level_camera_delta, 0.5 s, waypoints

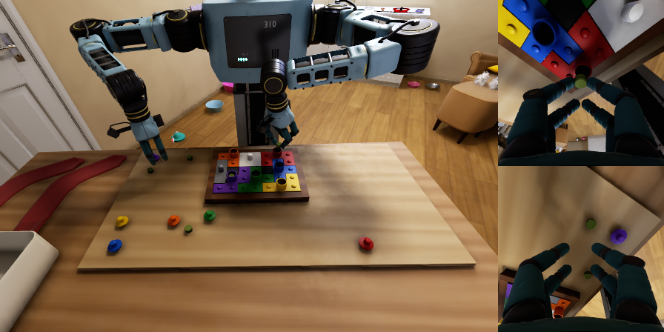R -304 437 546, 4 100 2, -46 0 89, 30, tips 19 -24 131, 19 23 131, -19 23 131, -19 -23 131. L 89 430 596, 17 97 17, -73 1 68, 15, tips 19 15 131, 19 -16 131, -19 -9 129, -19 9 129. Base. Camera 522, -3 67 74, 100 4 0

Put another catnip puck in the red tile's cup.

R469528509500492500501t500500500i500500500m500500500r500500500 L496503500500500501486t500496499i500507498m500500500r500500499 B500500500
